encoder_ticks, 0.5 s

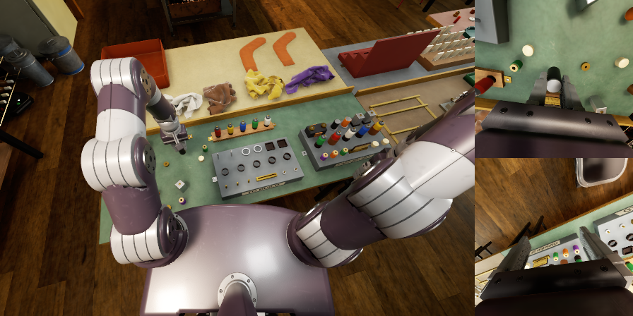R joints 53 18 17 116 0 28 -52, 263 -454 238, 0 -1 -100, 0 100 -1, 94. L joints 8 40 26 92 -2 22 9, 452 247 116, 0 1 -100, -27 96 1, 28. Torso joints 801. Base. Head 0 62. Camera 7 -1 857, 47 0 -88, 0 -100 0
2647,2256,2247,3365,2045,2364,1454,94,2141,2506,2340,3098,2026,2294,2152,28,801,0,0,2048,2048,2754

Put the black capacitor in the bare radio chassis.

2647,2256,2247,3365,2047,2365,1453,94,1947,2460,2325,3114,2042,2341,2331,18,801,0,0,2048,2047,2754
